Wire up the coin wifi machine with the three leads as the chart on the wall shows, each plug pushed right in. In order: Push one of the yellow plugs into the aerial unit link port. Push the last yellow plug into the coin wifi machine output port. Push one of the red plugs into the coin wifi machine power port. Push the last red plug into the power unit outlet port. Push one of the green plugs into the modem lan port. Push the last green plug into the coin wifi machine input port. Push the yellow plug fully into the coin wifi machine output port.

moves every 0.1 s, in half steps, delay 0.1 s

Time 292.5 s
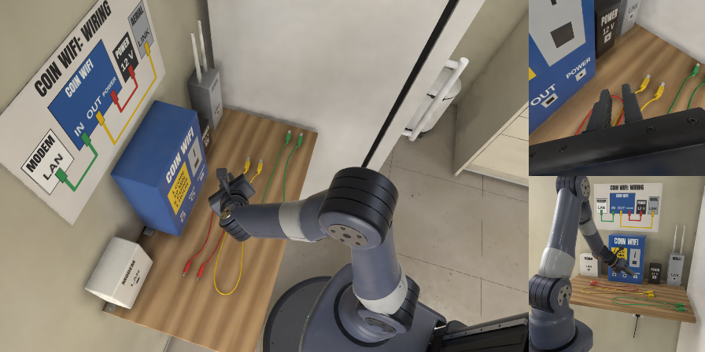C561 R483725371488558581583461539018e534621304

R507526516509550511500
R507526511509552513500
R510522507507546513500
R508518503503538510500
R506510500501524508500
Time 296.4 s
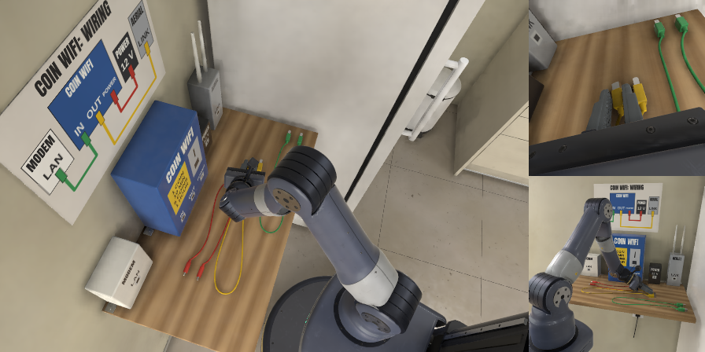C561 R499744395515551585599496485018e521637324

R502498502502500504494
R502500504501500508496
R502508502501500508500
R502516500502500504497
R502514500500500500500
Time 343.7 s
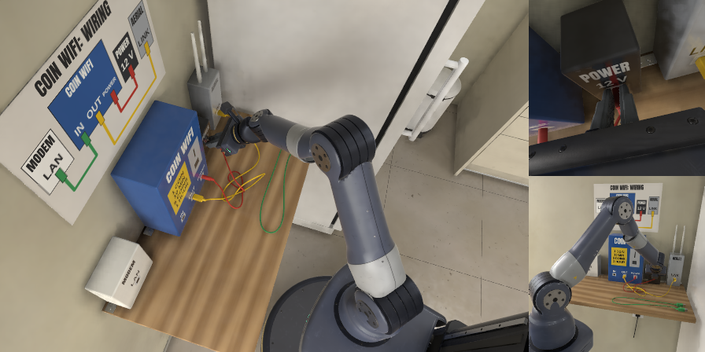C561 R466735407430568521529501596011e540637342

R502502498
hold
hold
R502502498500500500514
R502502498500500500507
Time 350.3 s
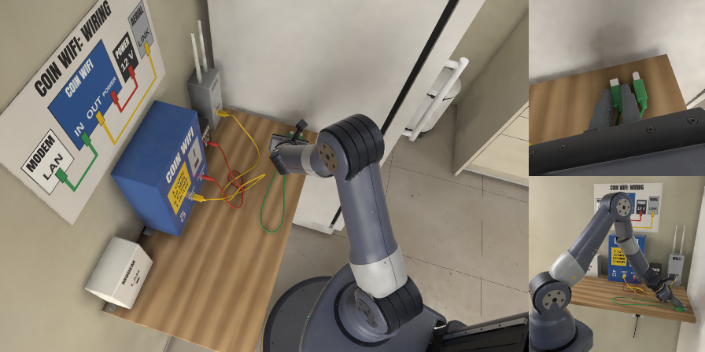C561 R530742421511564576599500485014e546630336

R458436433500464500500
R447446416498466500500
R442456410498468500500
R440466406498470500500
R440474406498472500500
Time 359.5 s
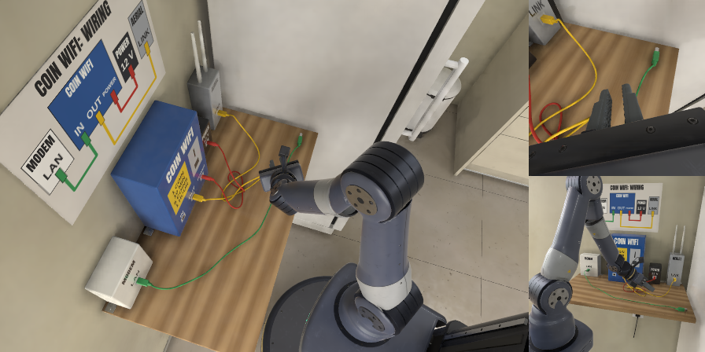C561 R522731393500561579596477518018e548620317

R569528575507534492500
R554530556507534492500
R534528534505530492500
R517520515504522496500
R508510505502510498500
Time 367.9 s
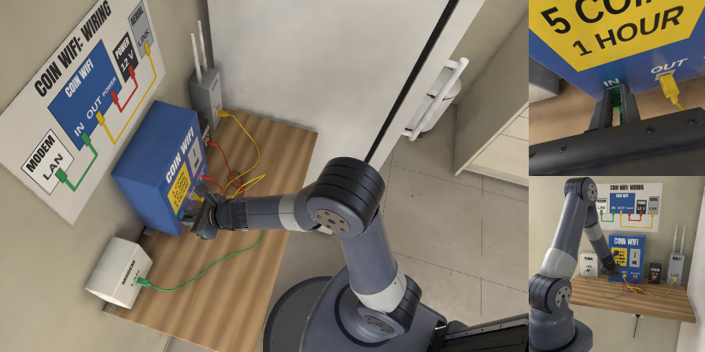C561 R455735344430568522529500596014e535622309

R475498508
R471498510500500502500
R498502502500500500500
hold
hold
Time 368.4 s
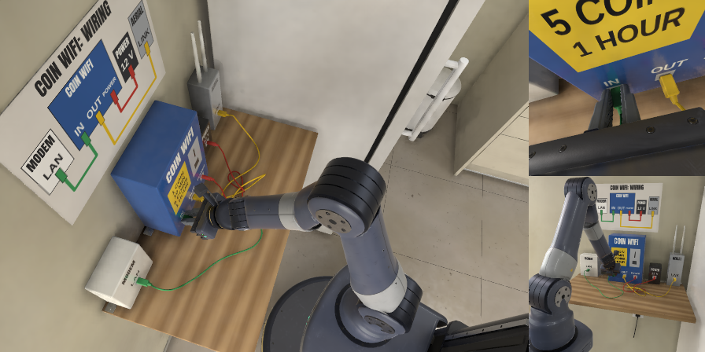C561 R455735344431569521529499596014e535622309

hold
hold
R498502500
R502502500
hold
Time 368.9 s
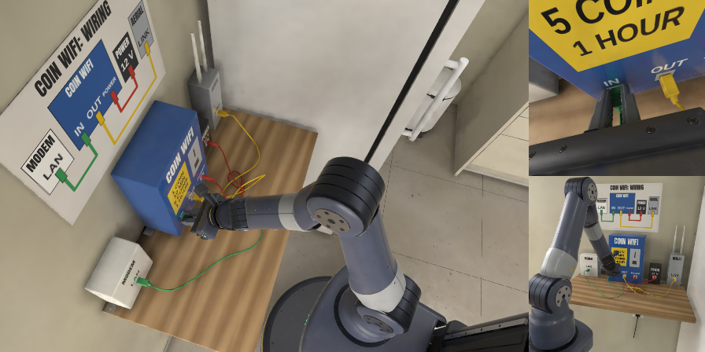C561 R455735344430568521529499596014e535622309

hold
R502502500500500500530
hold
hold
hold
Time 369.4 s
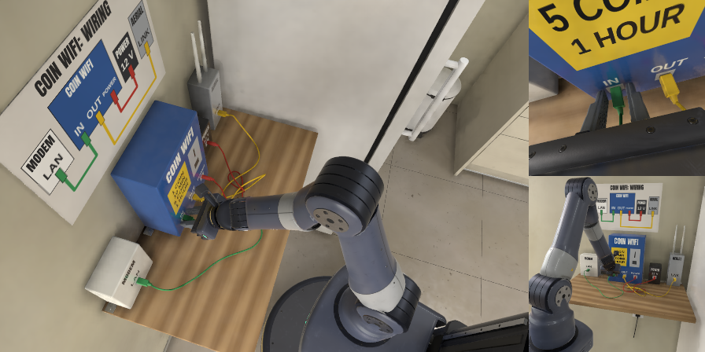C561 R455735344430568521529499596037e535622309

hold
hold
R506490498
R510476497
R520466493
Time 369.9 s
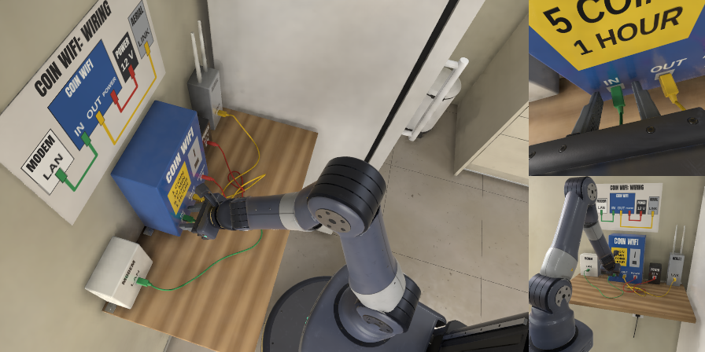C561 R456733344430568521529499596044e537621308

R533462490
R547452485
R559440482498500502500
R567432480500500504500
R568430478502500504500
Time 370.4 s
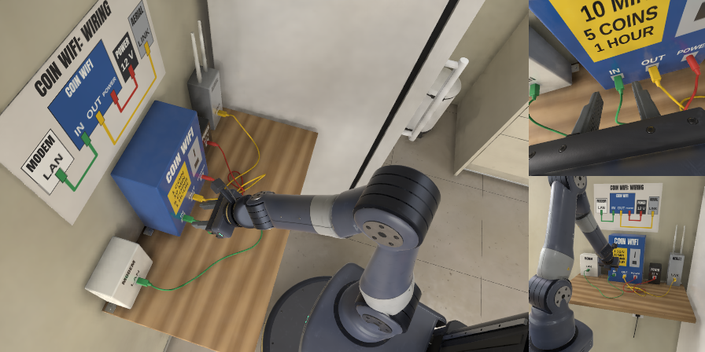C561 R470718340429567521529500596044e556613298

R561434480502500504500
R551444485500502504500
R535462490500502504500
R514484497
hold
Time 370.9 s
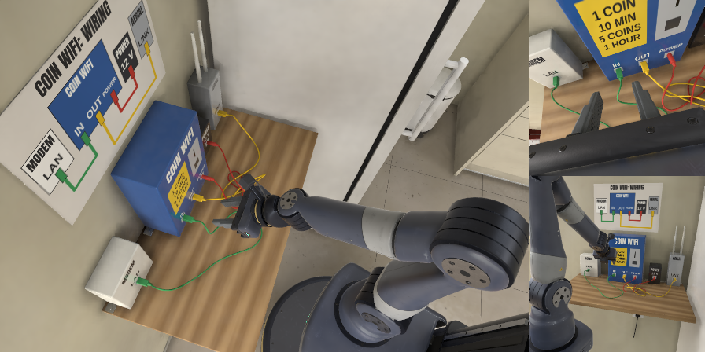C561 R481706337427565523530500595044e574610287

hold
hold
hold
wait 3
R493516522500500498482
R483534543498498496500
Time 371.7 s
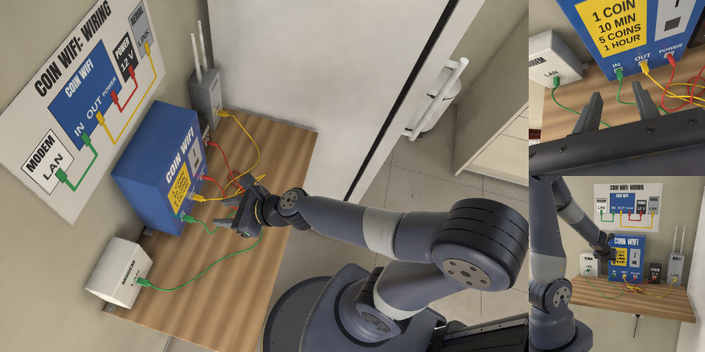C561 R480707338427565523530500595041e572610289

R472550562
R463560570
R457566569
R454566563
R455560547502500500500
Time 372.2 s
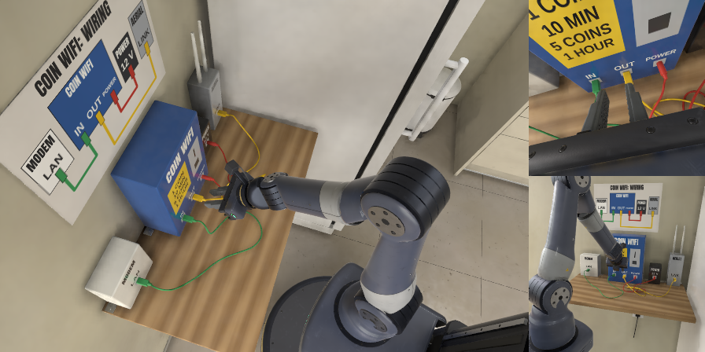C561 R469724355428566521529501596026e550616309

R460550531
R469544518502500502500
R477540509
R488524503
hold
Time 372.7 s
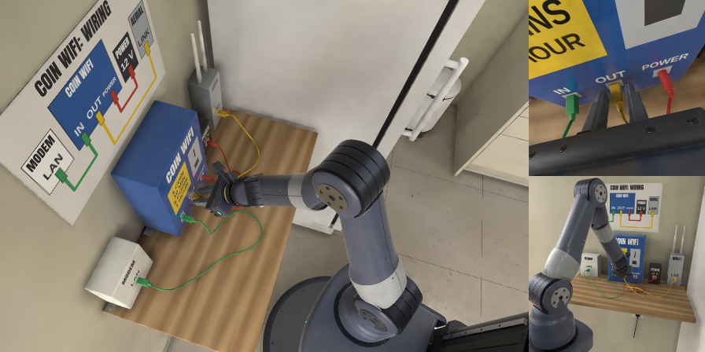C561 R461735360428566521529500596026e538624318

R502498500
hold
hold
hold
R502498498500500500474
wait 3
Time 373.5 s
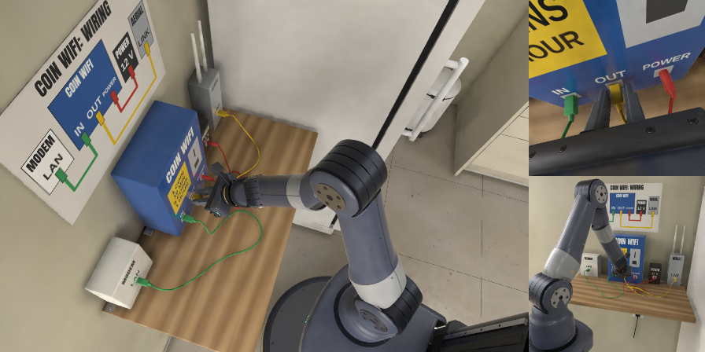C561 R462735360428566522529500596015e538624318

hold
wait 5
R502500498
hold
hold
hold
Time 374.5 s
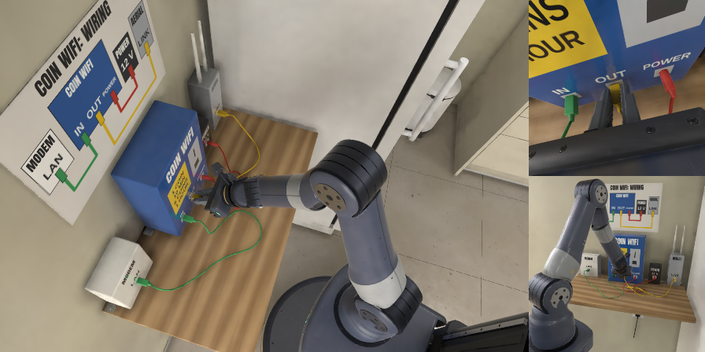C561 R462735360428566522529500596014e538624318

R502500500
R500500500
R496500502
R492500503
R488500503
R486500505
R484500505
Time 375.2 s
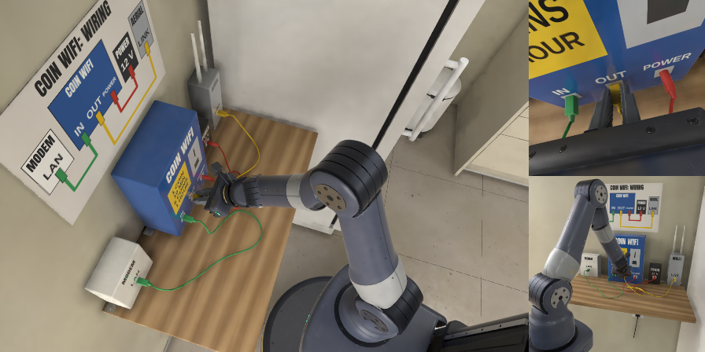C561 R461735360428566522529500596014e537624318

R482500507
R478498507502500504500
R475498508
R473498508
R471496510
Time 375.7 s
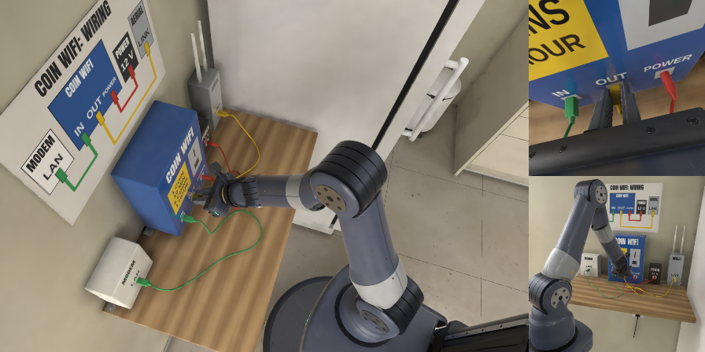C561 R461735360428566522529500596014e537625318

R471496510
R498502502500500500500
hold
hold
hold
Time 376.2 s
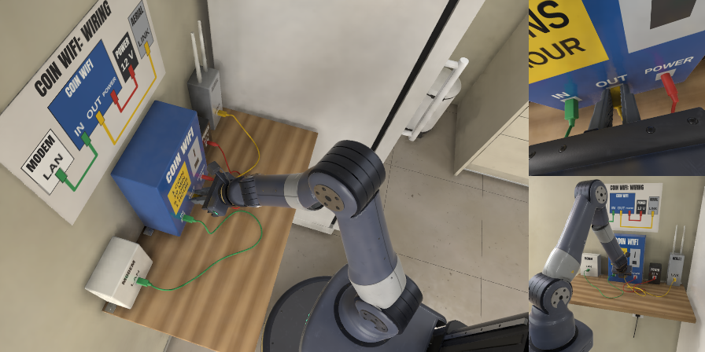C561 R460735361428566522529500596014e537624318

hold
R500500500
hold
hold
hold
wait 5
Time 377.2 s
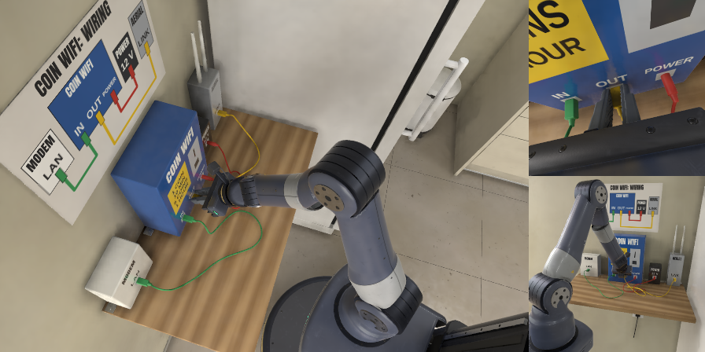C561 R460735361428566522529500596014e537624318

R502500500500500500530
hold
hold
hold
hold
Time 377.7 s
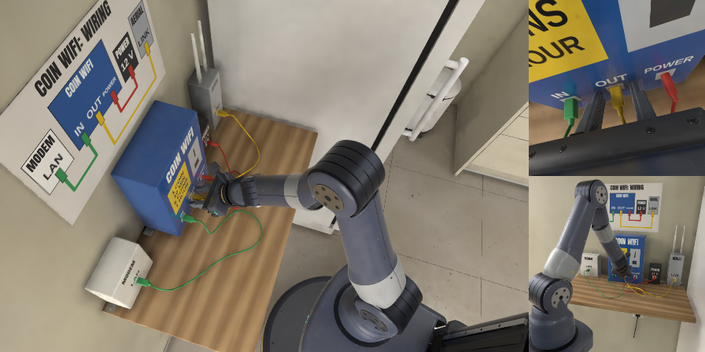C561 R460735361428566522529500596044e537624318

hold
R502494498
R506482498
R514470495
R527464492
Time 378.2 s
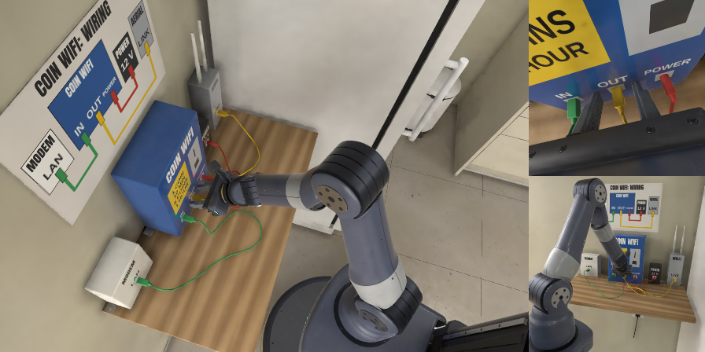C561 R462732360428566522529500596044e540622316

R541456487
R555444482
R565434480500500502500
R570430479
R565432480500500502500
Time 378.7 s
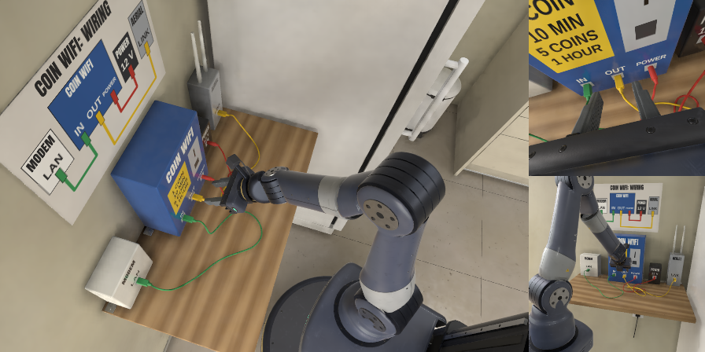C561 R476716356428566522529500596044e558613304

R555440482500500502500
R541456487
R520478495
R504494500500500500500
hold
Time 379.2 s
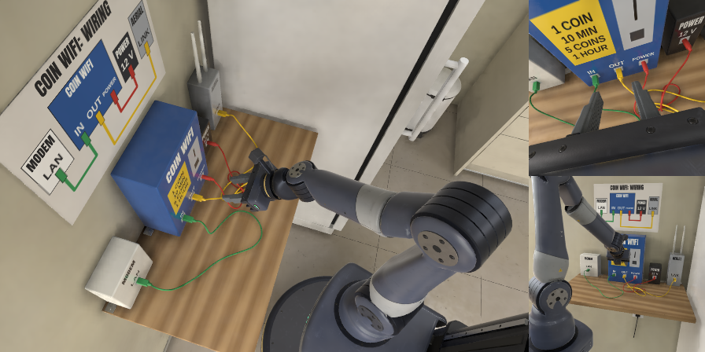C561 R485707353427565522529500596044e569610293

R500500500
hold
hold
hold
hold
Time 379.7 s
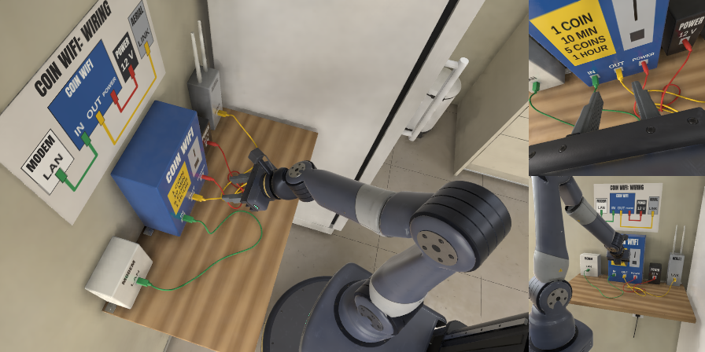C561 R485707353427565522529500596044e569610293

hold
hold
hold
hold
hold
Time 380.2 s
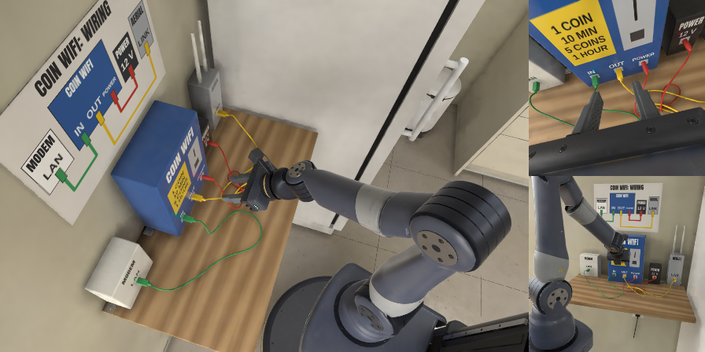C561 R485707353427565522529500596044e569610293

done
